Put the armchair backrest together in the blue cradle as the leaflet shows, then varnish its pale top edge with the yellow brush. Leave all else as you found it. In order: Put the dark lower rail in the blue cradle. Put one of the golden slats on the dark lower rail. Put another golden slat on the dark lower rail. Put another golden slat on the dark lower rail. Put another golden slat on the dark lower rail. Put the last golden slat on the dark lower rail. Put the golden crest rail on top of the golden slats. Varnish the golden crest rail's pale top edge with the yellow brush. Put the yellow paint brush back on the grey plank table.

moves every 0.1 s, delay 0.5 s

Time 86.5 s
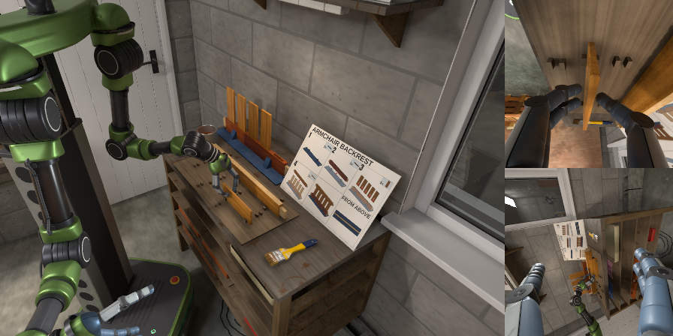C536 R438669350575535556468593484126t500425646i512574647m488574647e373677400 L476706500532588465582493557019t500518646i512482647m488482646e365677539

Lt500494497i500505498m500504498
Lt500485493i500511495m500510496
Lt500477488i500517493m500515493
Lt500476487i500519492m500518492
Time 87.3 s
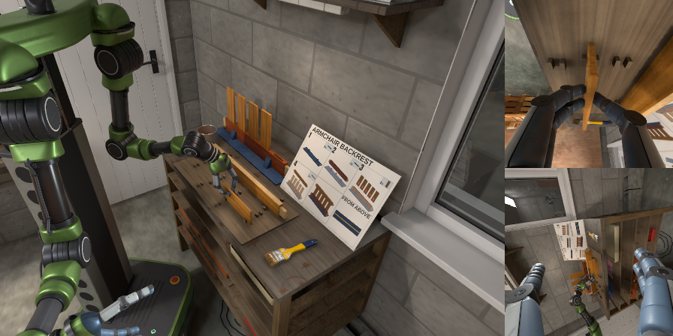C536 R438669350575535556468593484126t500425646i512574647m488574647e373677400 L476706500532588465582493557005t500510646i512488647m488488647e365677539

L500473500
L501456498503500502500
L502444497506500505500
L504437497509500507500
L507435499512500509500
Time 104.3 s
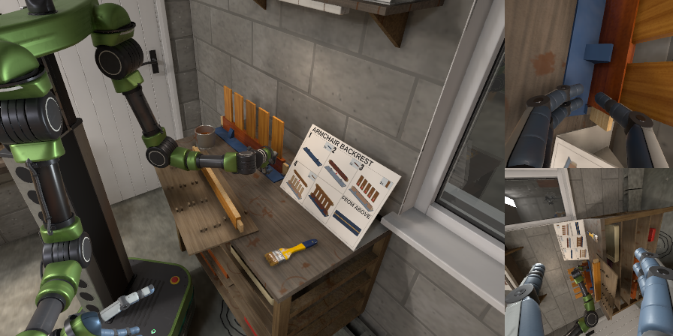C536 R438669350575535556468593484126t500425646i512574647m488574647e372677400 L517707546526577558560440553019t500519646i512482647m488483647e409676526

L445486475492507520500
L445486475491508521500
L445486474491507521500
L445487474492507521500
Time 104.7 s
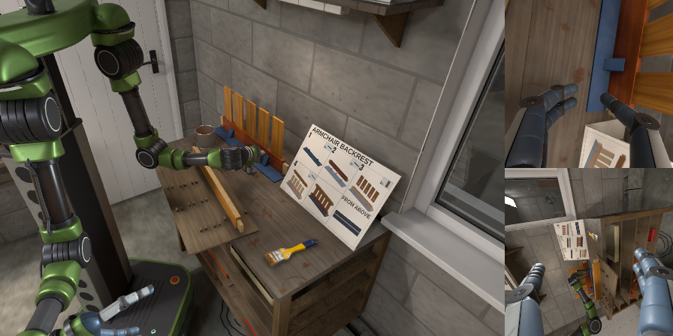C536 R438669350575535556468593484126t500425646i512574647m488574647e372677400 L501701537520583553569450552032t500525646i512476647m488476647e399678527

L448490476492507519500
L454497479493506517500
L468506486495504512500
L481512492497502508500
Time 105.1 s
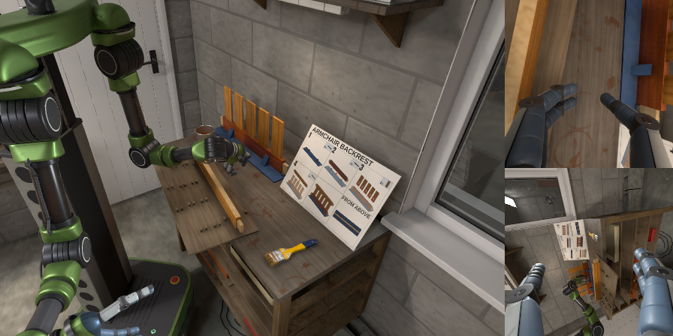C536 R438669350575535556468593484126t500425646i512574647m488574647e373677400 L482697527504590543583473549033t500525646i512476647m488475647e391679529

L492511497
hold
hold
hold
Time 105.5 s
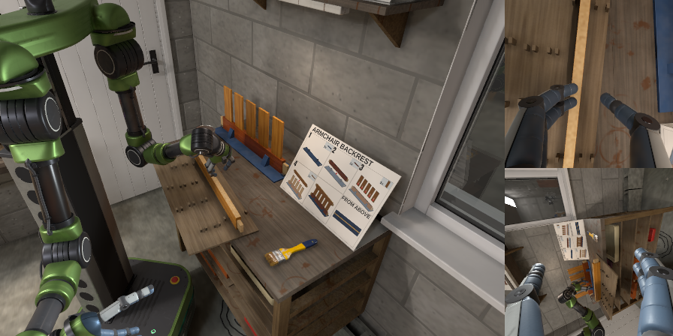C536 R438669350575535556468593484126t500425646i512574647m488574647e373677400 L464694518488593535590495544033t500525646i512476647m488475647e388679530

L499508501
L499517501
L499524502
L499527501
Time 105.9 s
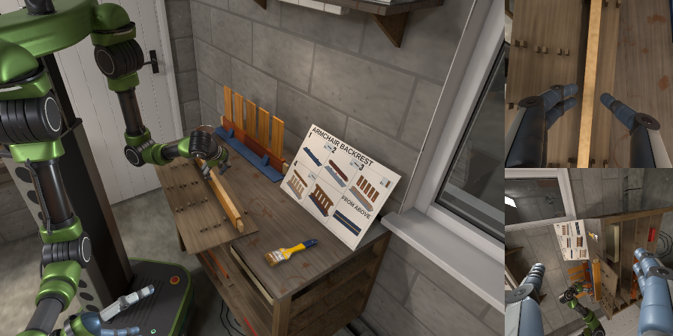C536 R438669350575535556468593484126t500425646i512574647m488574647e373677400 L461697517484593534590500543033t500525646i512476647m488475647e386679531

L499529501
L499529501
L499525501
L499521501
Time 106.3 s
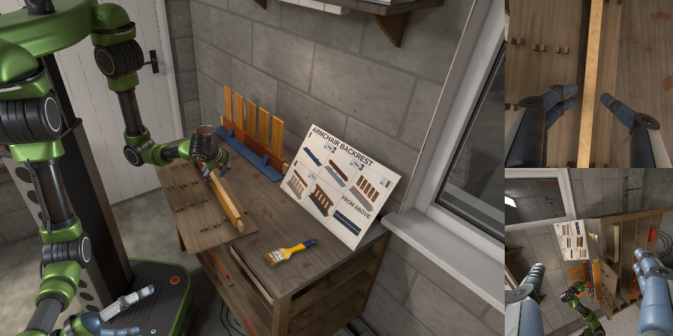C536 R438669350575535556468593484126t500425646i512574647m488574647e373677400 L461701517484593534590500543033t500525646i512476647m488475647e385679532

L499513501
hold
hold
Lt500495500i500504500m500505500
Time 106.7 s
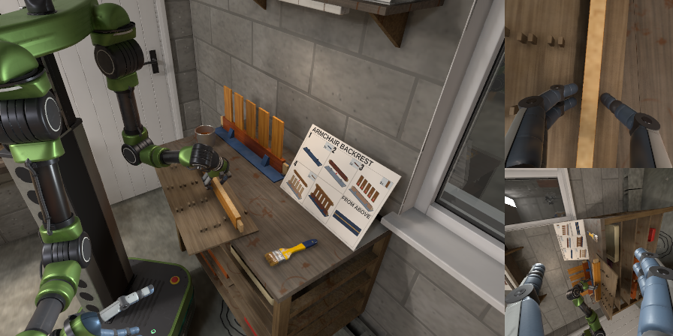C536 R438669350575535556468593484126t500425646i512574647m488574647e373677400 L461711517483593534590500543033t500525646i512476647m488475647e383679533

Li500505500m500506500
Lt500495500i500505500m500506500
Lt500495500i500505500m500506500
Lt500495500i500505500m500506500
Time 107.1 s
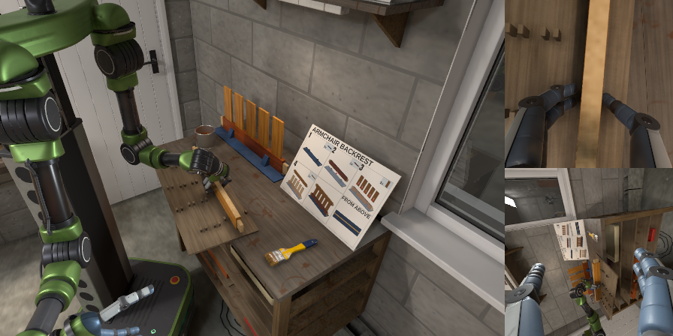C536 R438669350575535556468593484126t500425646i512574647m488574647e373677400 L461715517484593534590500543033t500525646i512476647m488475647e381679534

Lt500495500i500505500m500506500
Lt500500499i500505500m500506500
Lt500498499i500501500m500503499
Lt500488495i500507497m500509496
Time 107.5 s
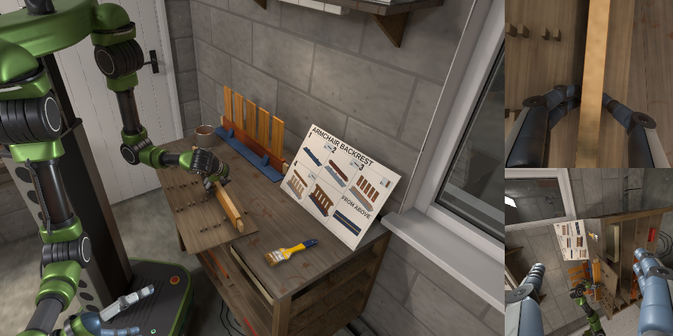C536 R438669350575535556468593484126t500425646i512574647m488574647e373677400 L461715517484593534590500543023t500520646i512480647m488481647e381679534

Lt500478491i500514494m500516493
L501500502t500472486i500519491m500521490
L507500504500499500500
L514499506500498500500t500475487i500519491
L521499508500497499500t500476488i500520491m500523490
L524499509500497499500
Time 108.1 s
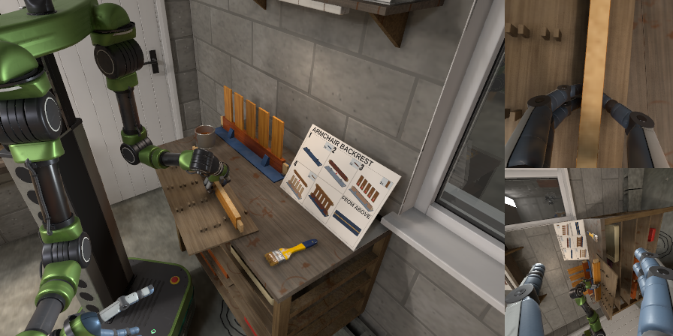C536 R438669350575535556468593484126t500425646i512574647m488574647e373677400 L461715517484593534590500543016t500518646i512485647m488485647e381679534

L525499510500497499500
L525499510500497499500
L525499510500497499500
L525499510500497499500
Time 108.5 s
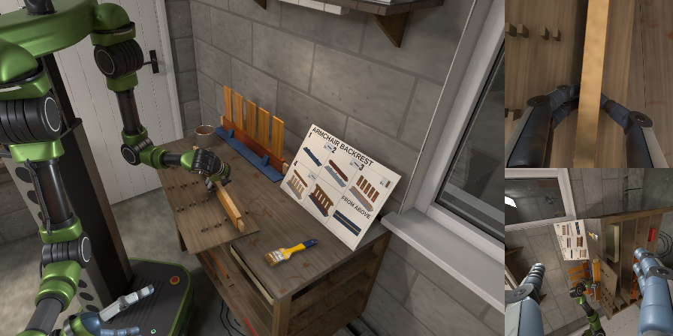C536 R437669350575535556468593484126t500425646i512574647m488574647e373677400 L463715518483593534590501544014t500515644i512484646m488484647e383679533

L525499510500497499500
L525499510500497499500
L525499510500497499500
L525499510500497499500
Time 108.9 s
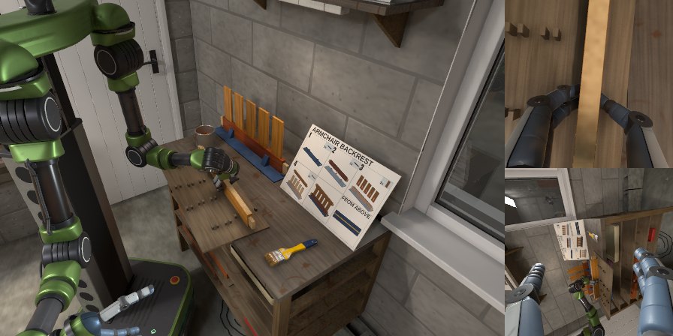C536 R438669350575535556468593484126t500425646i512574647m488574647e373677400 L471715521482593533588501547014t500515644i512484646m488484647e389679530

L525499510500497499500
L524499510500497499500
L523499510500497499500
L520499508500497499500
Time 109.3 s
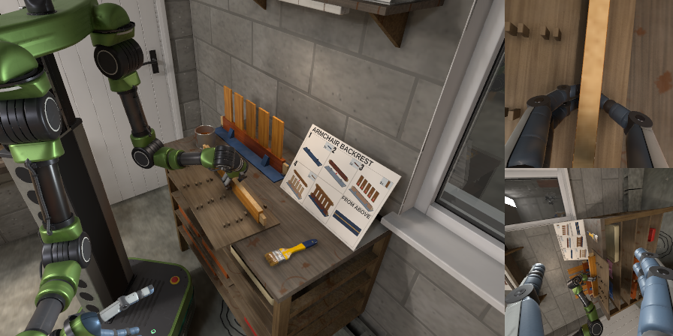C536 R438669350575535556468593484126t500425646i512574647m488574647e373677400 L479715524480593532586501551014t500515644i512485646m488484647e396679528

L513499506
hold
hold
hold
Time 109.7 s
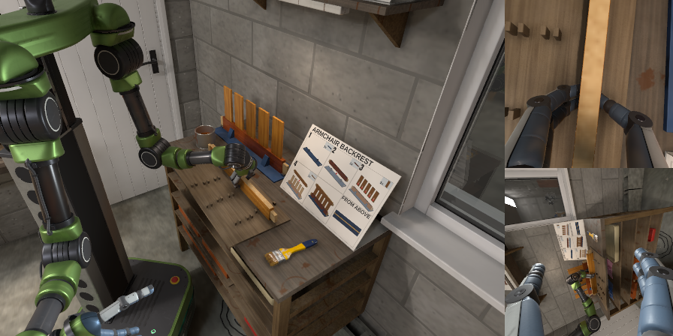C536 R438669350575535556468593484126t500425646i512574647m488574647e373677400 L487715527479593531584501554014t500515644i512485646m488484647e403678526

Lt500482492i500516493m500518492
Lt500494498i500506498m500506498
Lt500501500i500499500m500499500
Lt500502500i500498500m500498500
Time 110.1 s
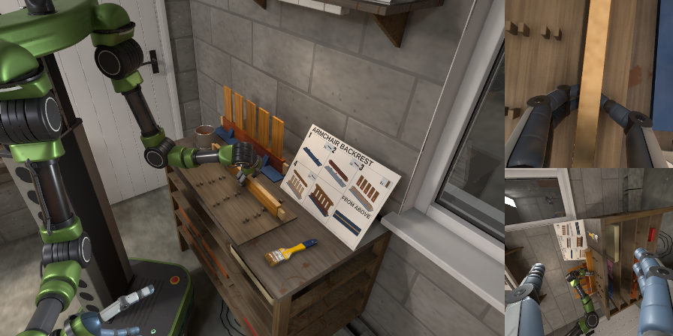C536 R438669350575535556468593484126t500425646i512574647m488574647e373677400 L492715529479593530583501556014t500515644i512485646m488484647e407677525

Lt500503500i500497500m500498500
L500500501t500504500i500497500m500497500
Lt500506500i500495500m500494499
Li500496500m500495499
Li500498500m500497499
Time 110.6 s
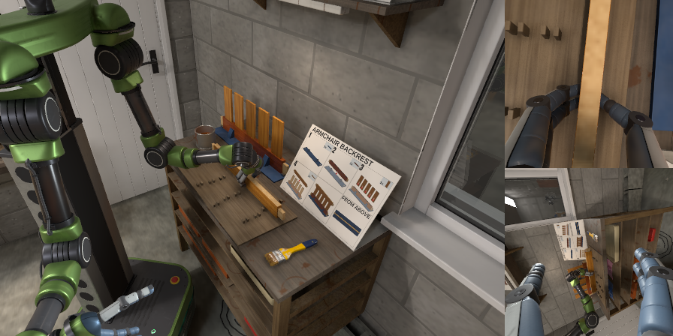C536 R438669350575535556468593484126t500425646i512574647m488574647e372677400 L493715529479593531583501556016t500516645i512483647m488483647e408677525

Lt500501501m500499500
L498498502t500501501m500501500
L495493506500501500500
L491487511500502500500
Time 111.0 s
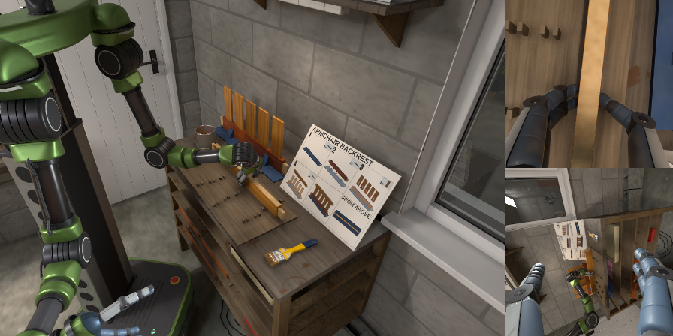C536 R438669350575535556468593484126t500425646i512574647m488574647e373677400 L493715529479593531583500556024t500521645i512479647m488479647e408677525

L489484514
L490484513500502500500
L494489509
hold
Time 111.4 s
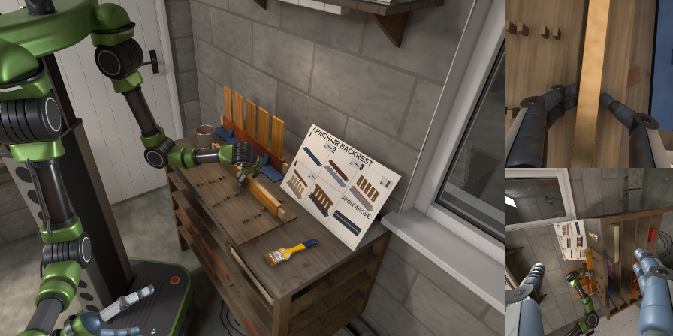C536 R438669350575535556468593484126t500425646i512574647m488574647e373677400 L493715529479593531583500556030t500524646i512477647m488476647e407677525

hold
hold
Lt500495500i500504500m500504500
Lt500494500i500505500m500505500
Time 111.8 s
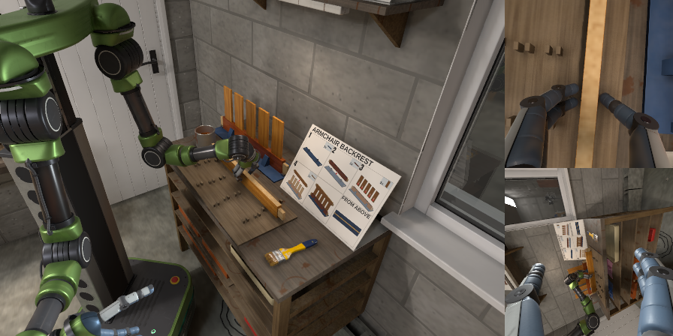C536 R438669350575535556468593484126t500425646i512574647m488574647e372677400 L489710533480593531584500554030t500524646i512477647m488477647e404678527

Lt500494500i500505500m500505500
Lt500494500i500505500m500505500
Lt500494500i500505500m500505500
Lt500499500i500505500m500505500
Lt500494497i500504498m500504498
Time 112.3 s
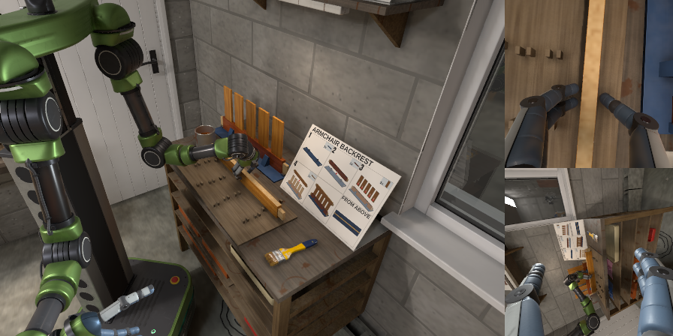C536 R438669350575535556468593484126t500425646i512574647m488574647e372677400 L489709534480593531584500554029t500523646i512478647m488478647e404678527

Lt500484492i500512495m500511495
L499500501t500475487i500518492m500518492
Lt500474486i500520491m500520491
Lt500475487
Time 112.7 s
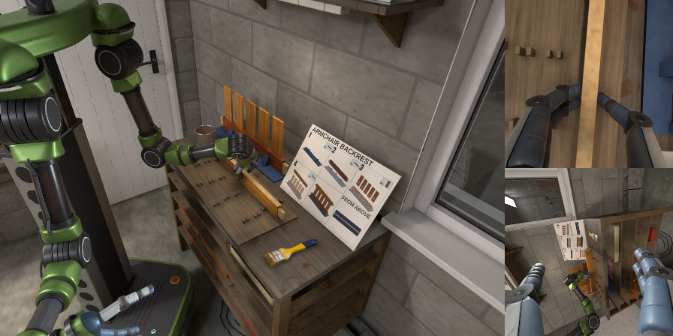C536 R438669350575535556468593484126t500425646i512574647m488574647e372677400 L489709534480593531584500554017t500517646i512483647m488483647e404678527

Lt500476488
Li500521491
hold
hold
L499493501
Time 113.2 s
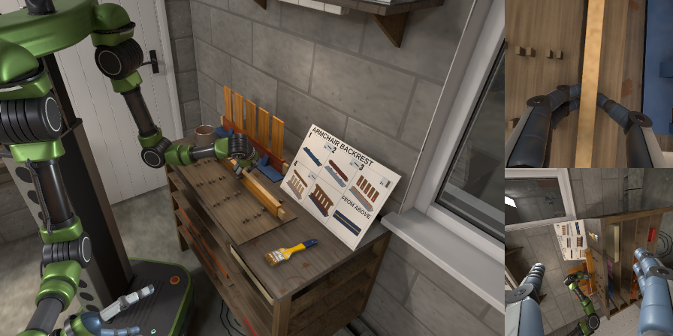C536 R438669350575535556468593484126t500425646i512574647m488574647e372677400 L489709534480593531584500554014t500515644i512484647m488484646e404678527

L499487501
L499482501
L499482500
L500486500
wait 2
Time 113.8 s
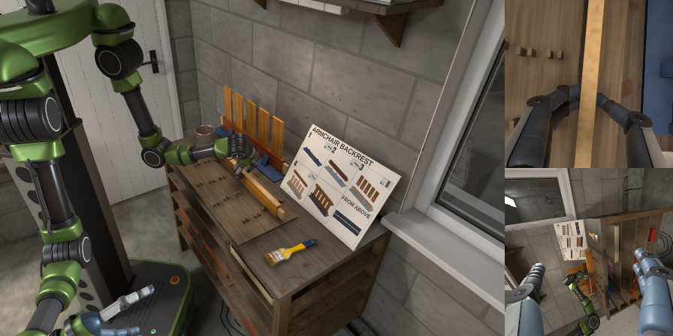C536 R438669350575535556468593484126t500425646i512574647m488574647e372677400 L489709534480593531584500554014t500515644i512484647m488484646e404678527

hold
hold
L499487501
L499474501
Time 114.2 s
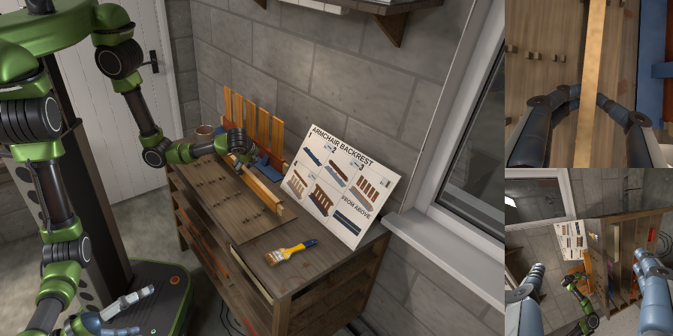C536 R438669350575535556468593484126t500425646i512574647m488574647e372677400 L489703534480593531584500554014t500515644i512484646m488484646e405677526

L499457501
L499447503
L500441511
L501441521500499501500
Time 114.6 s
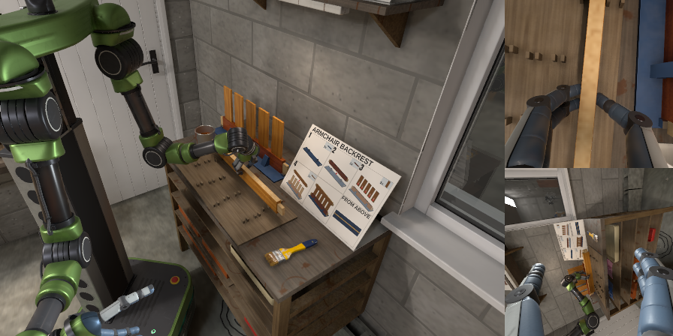C536 R438669350575535556468593484126t500425646i512574647m488574647e372677400 L489703534480593531584500554014t500515644i512484647m488484646e405677526

L501446534
L501452543
L501456549500499501500
L501457551
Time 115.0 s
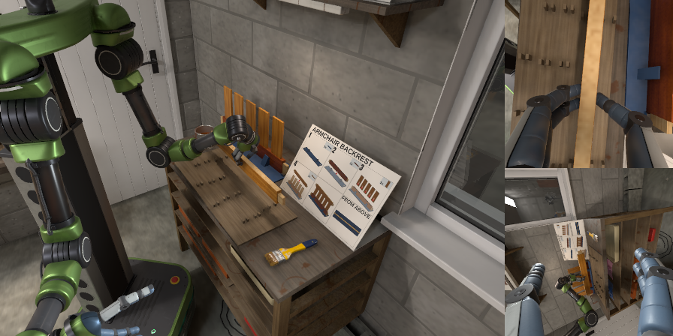C536 R438669350575535556468593484126t500425646i512574647m488574647e372677400 L489689534480593531585500553014t500515644i512484647m488484646e409676526

L501457551500499501500
L502458551
L501458551501500500500t500477489i500521490
L501458551502500498500
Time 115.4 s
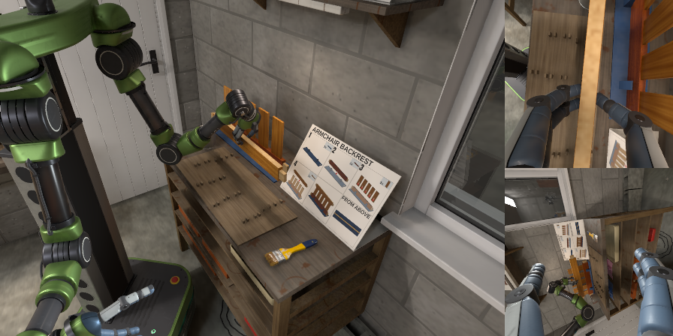C536 R438669350575535556468593484126t500425646i512574647m488574647e372677400 L490671546479593531584501554014t500515644i512484647m488484646e419673527

L501458550503501497500
L502460550503500497500
L504468549502500499500
L507477548500499501500
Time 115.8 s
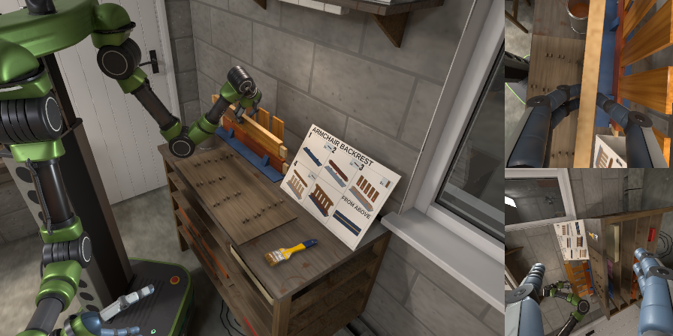C536 R438669350575535556468593484126t500425646i512574647m488574647e372677400 L490656563478593530583502555014t500515644i512484647m488484646e429669533

L510487545498499503500
L512494542496498504500
L511502536
L509508529
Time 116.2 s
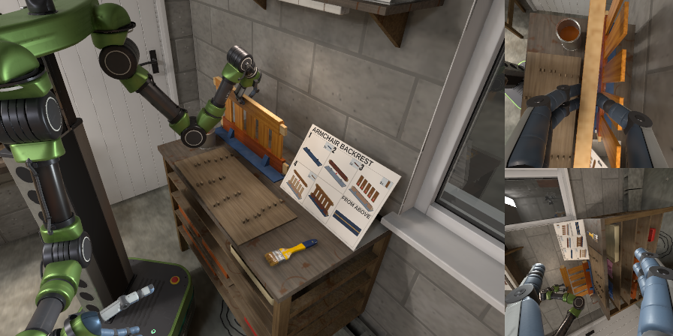C536 R438669350575535556468593484126t500425646i512574647m488574647e372677400 L491643581480592533584498555014t500515644i512484646m488484646e438663542

L505512518
L502513509
hold
L499504500
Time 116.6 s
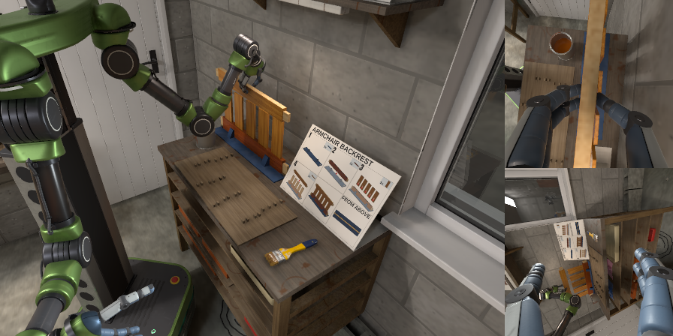C536 R438669350575535556468593484126t500425646i512574647m488574647e372677400 L495639597476593529583503556014t500515644i512484646m488484646e444656552

hold
hold
hold
hold
